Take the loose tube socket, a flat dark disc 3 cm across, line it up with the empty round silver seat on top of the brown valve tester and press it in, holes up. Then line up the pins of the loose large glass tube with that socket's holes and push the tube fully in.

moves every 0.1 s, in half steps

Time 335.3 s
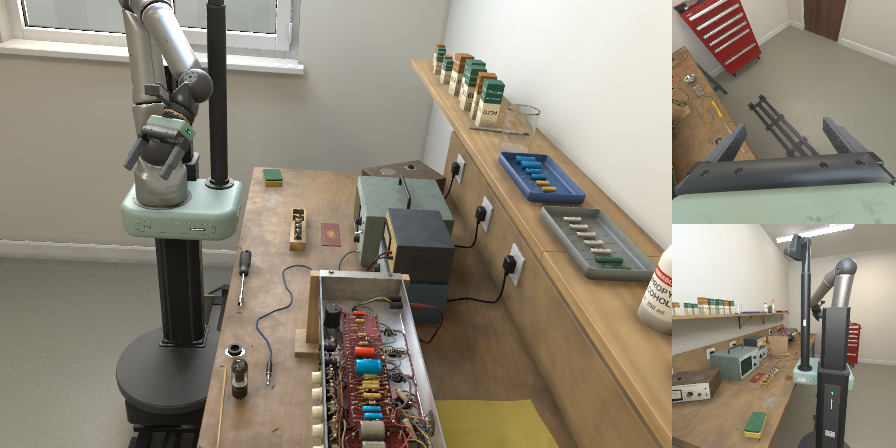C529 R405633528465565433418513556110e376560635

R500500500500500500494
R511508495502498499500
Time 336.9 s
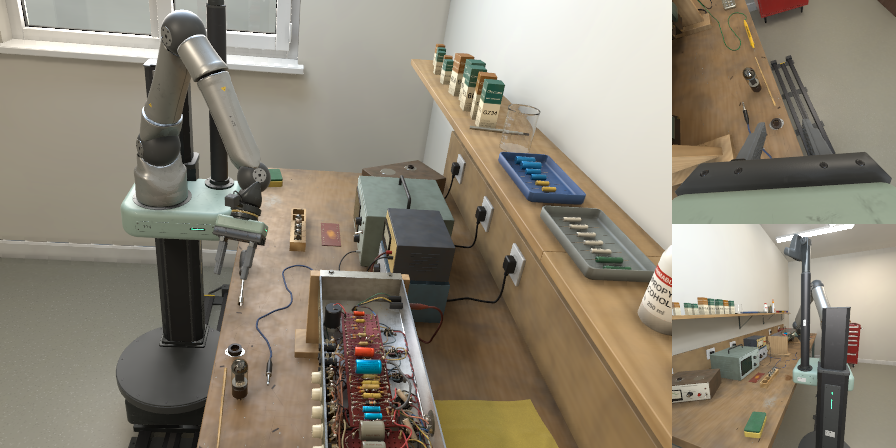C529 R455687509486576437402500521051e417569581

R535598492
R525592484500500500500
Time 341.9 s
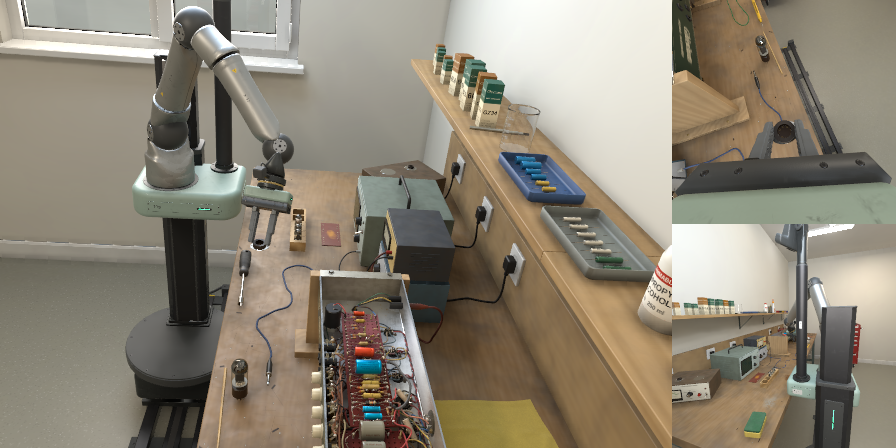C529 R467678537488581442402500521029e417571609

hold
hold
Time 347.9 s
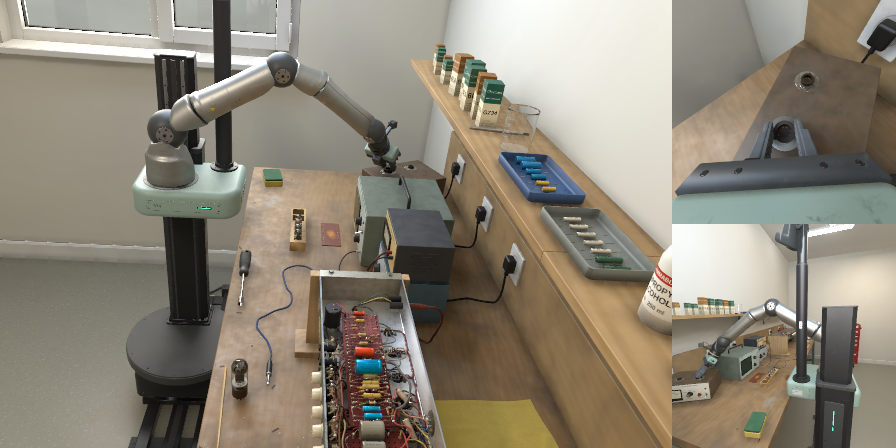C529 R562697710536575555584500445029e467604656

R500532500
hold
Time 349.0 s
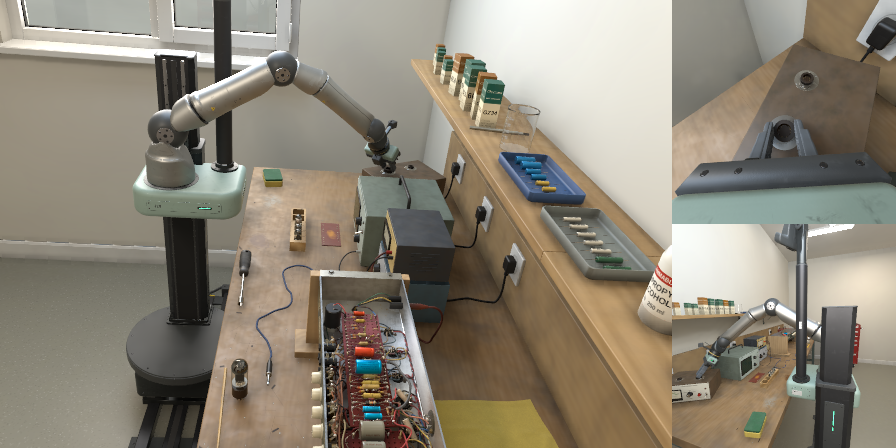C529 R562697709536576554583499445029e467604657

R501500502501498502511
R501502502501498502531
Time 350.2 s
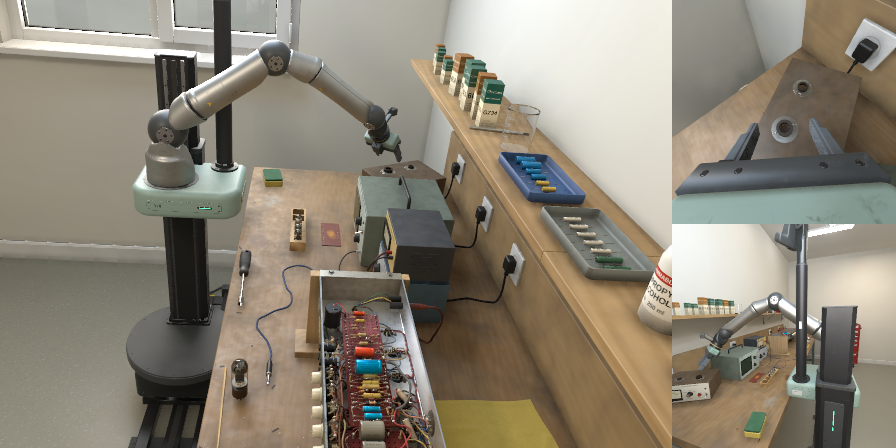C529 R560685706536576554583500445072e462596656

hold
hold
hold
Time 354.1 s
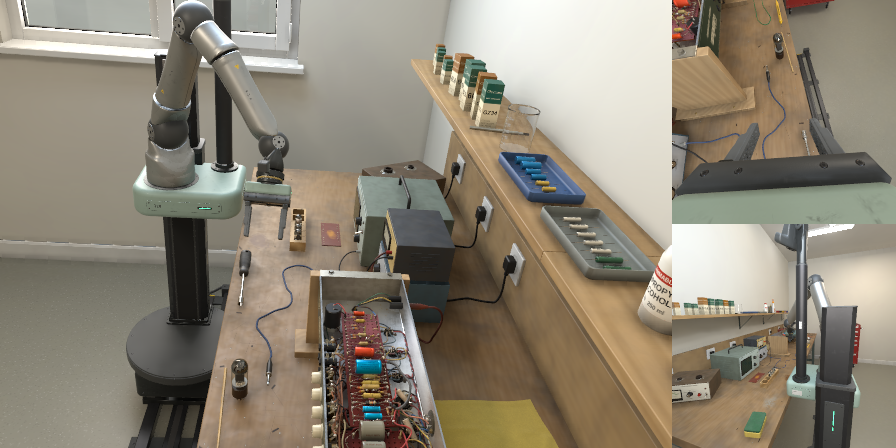C529 R468678543498577436400500504072e415569614

R502500499
hold
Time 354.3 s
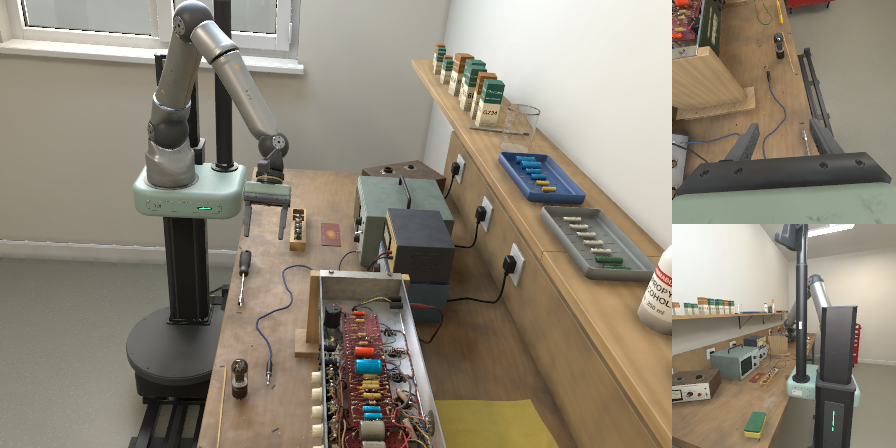C529 R468678543498577436400500504072e415569614

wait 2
B503500500
B514500500
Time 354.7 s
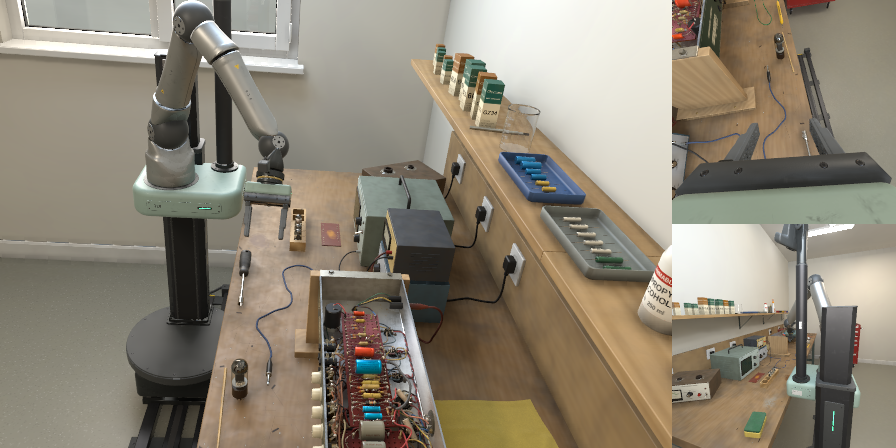C529 R469678542498577436400500504072e415569614

B528500500
B541500500
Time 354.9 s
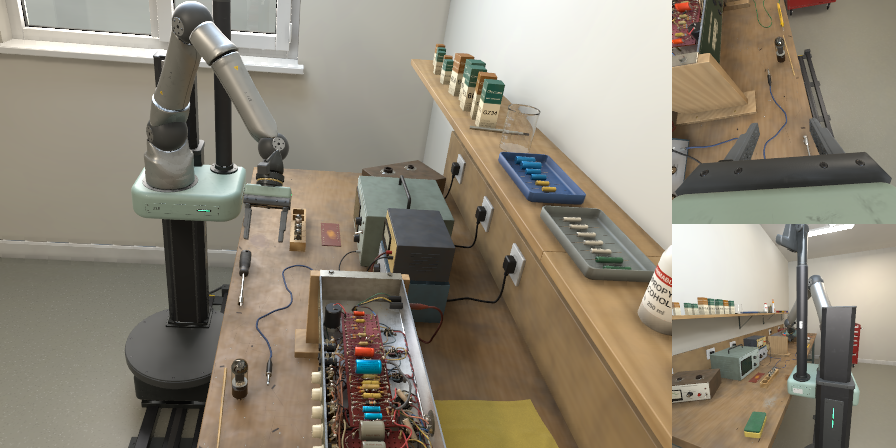C529 R469678537498577436400500503072e416569608

B551500500
B556500500
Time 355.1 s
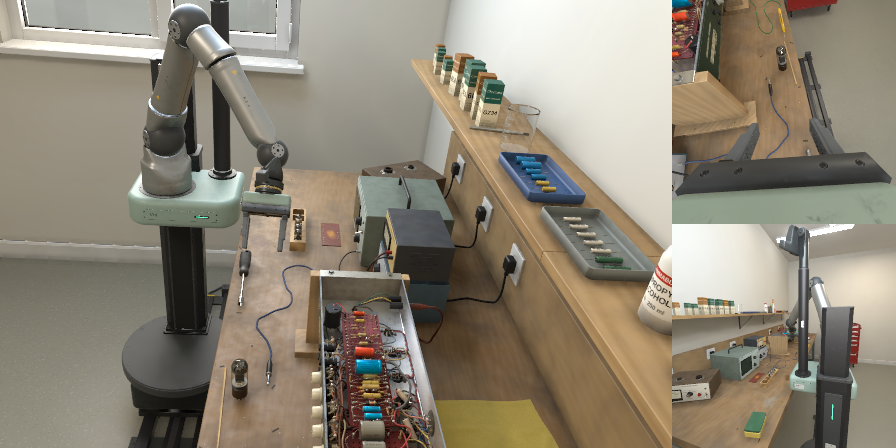C529 R469678526498577436400500503072e416569597

B557500500
B554500500
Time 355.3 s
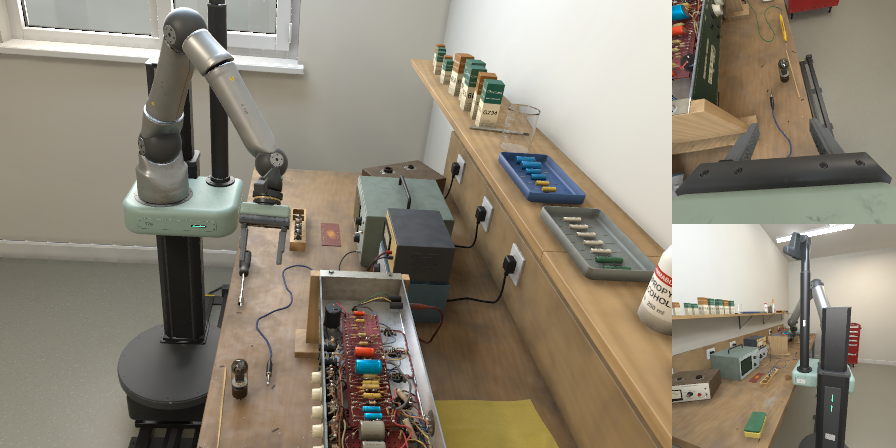C529 R470678513498577436400500504072e417569584

B548500500
B537500500
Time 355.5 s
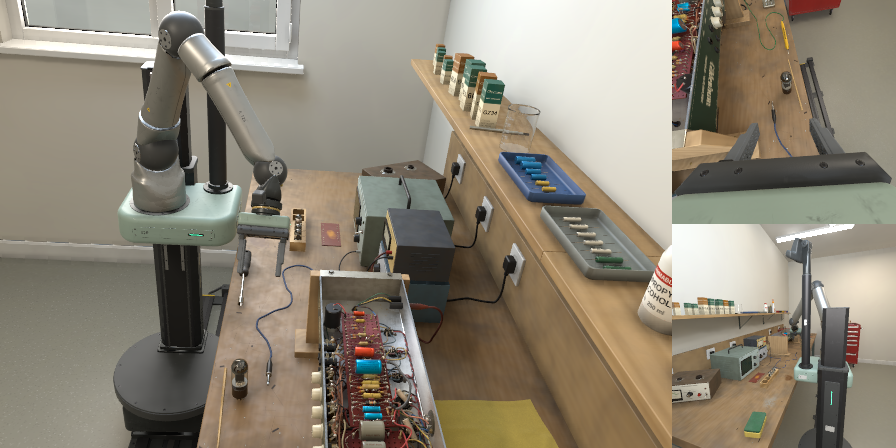C529 R471678501498577436400500504072e418569573

B524500500
B510500500
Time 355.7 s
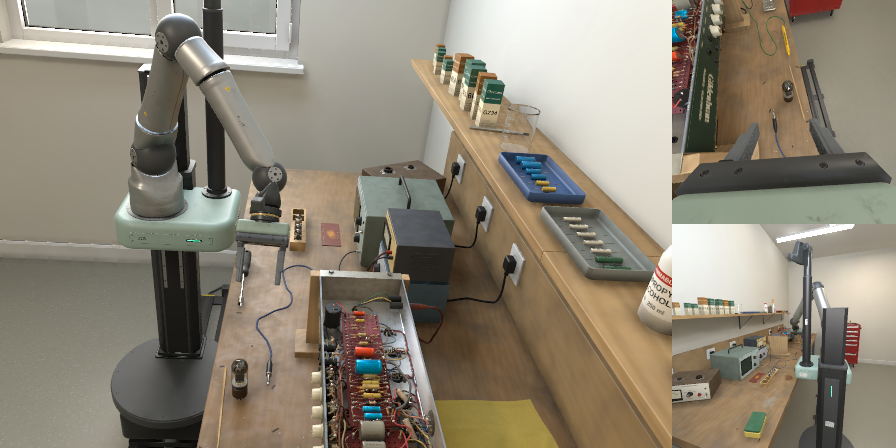C529 R471678495498577436400500504072e418569567

hold
hold
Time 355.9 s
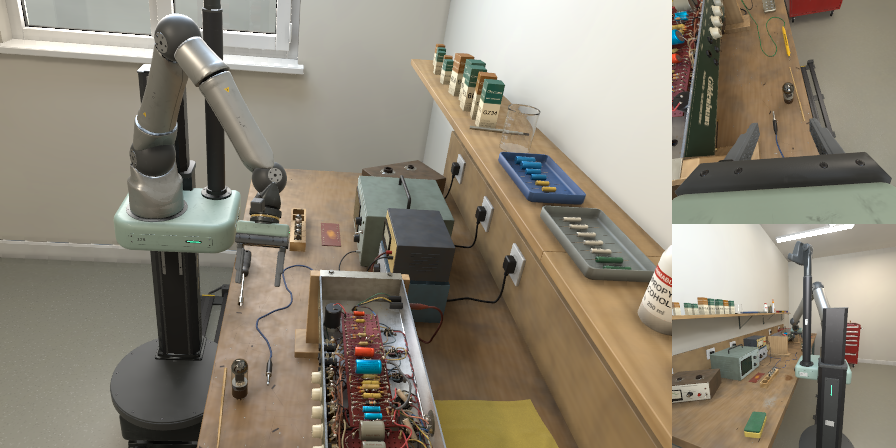C529 R471678494498577436400500504072e418569566

R497514490 B501500500
R496534478498500501500
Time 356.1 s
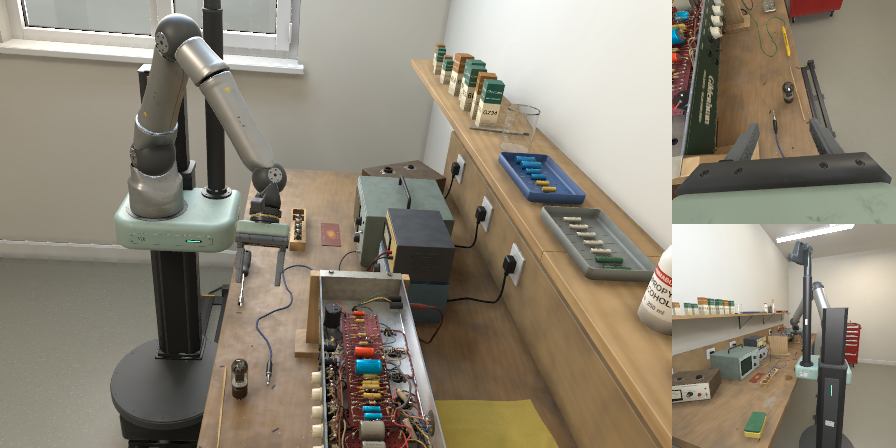C529 R471679494498577436400500503072e418569565

R494552466496500499500
R491564461494500500500
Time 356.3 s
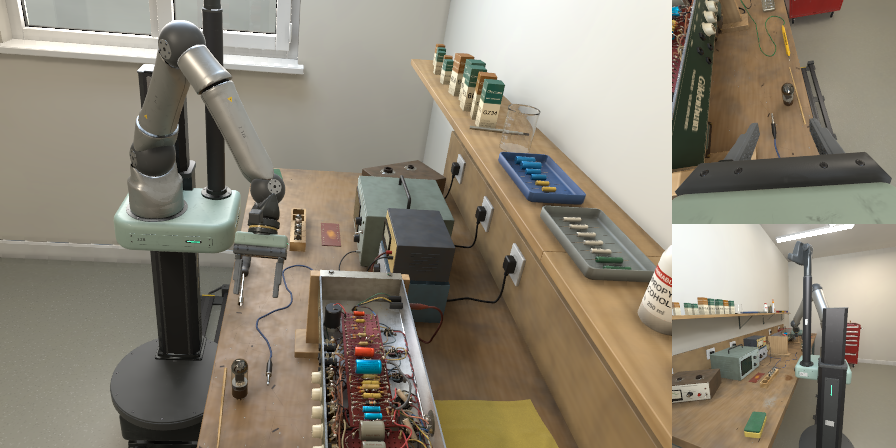C529 R470685490498576435400500504072e422572561

R489574457492500500500
R491574455492500500500
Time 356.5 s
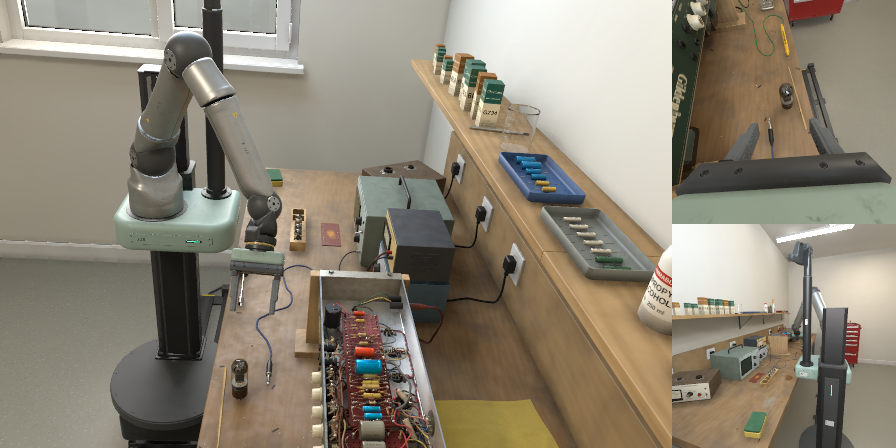C529 R469693485497574433400500504072e426577556

R492566459494500500500
R492556465494500500500
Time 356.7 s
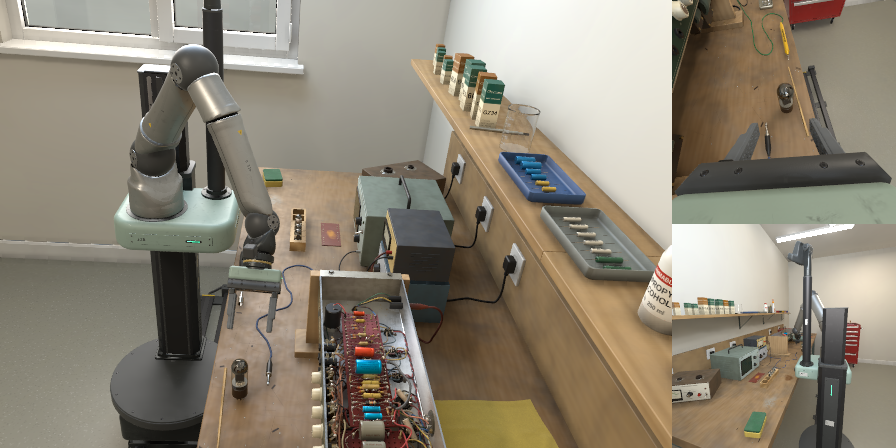C529 R468700481497572431400500504072e430582551

R493540475
R495526483498500499500
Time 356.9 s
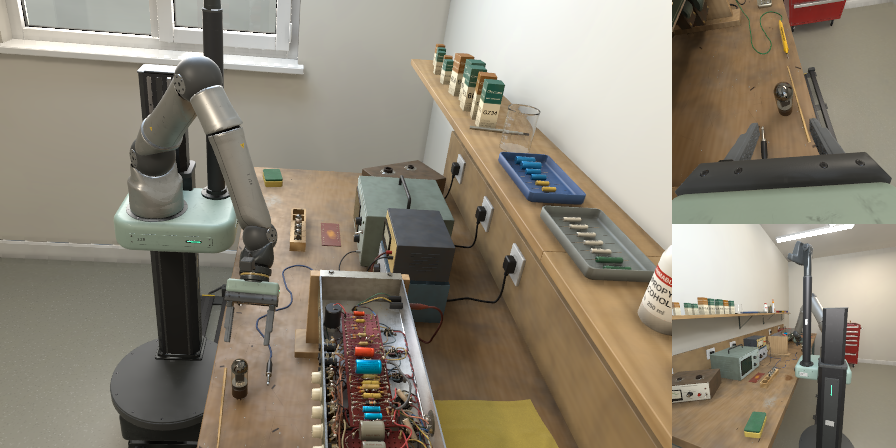C529 R468705478497571430400500504072e432586547

R497514490
hold
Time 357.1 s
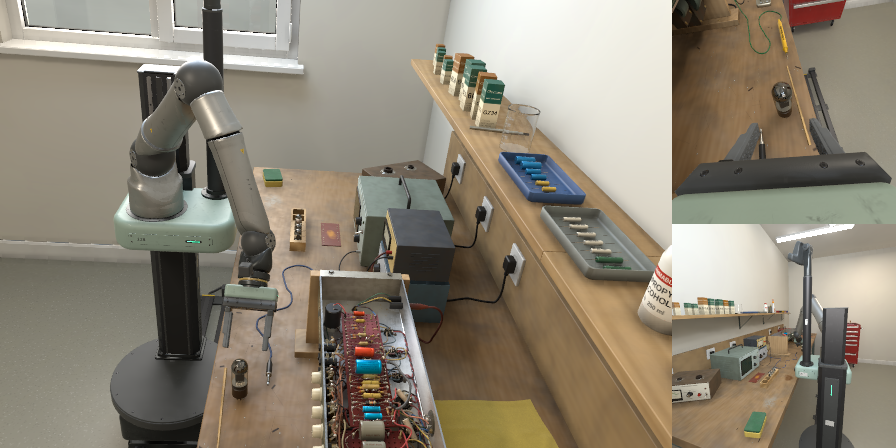C529 R467707476498571429400500504072e433588546

hold
hold
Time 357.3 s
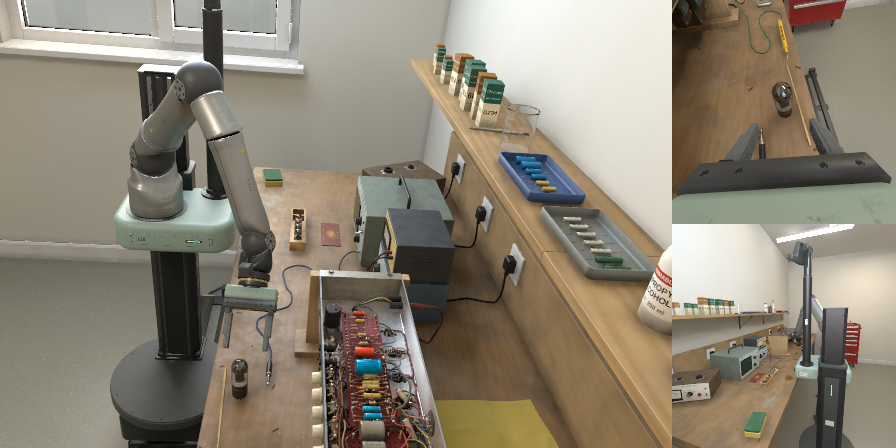C529 R467707476498571429400500504072e433588546

R499508488
R499518475
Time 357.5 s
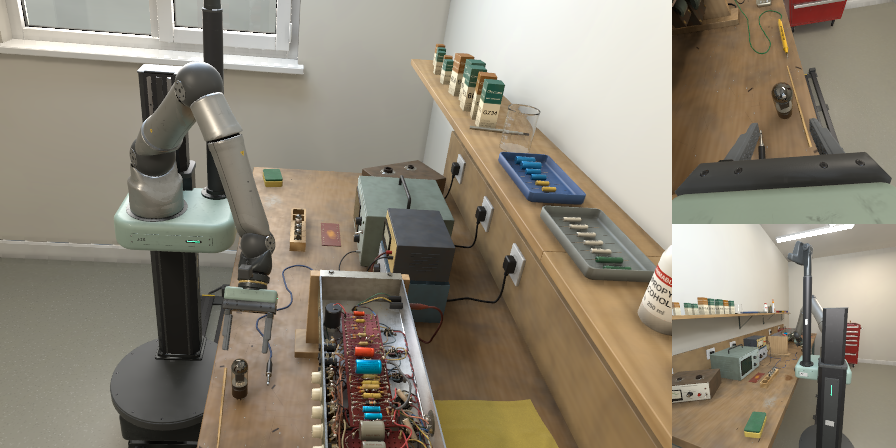C529 R467709475498571429400500504072e433588545

R497526461
R497528453
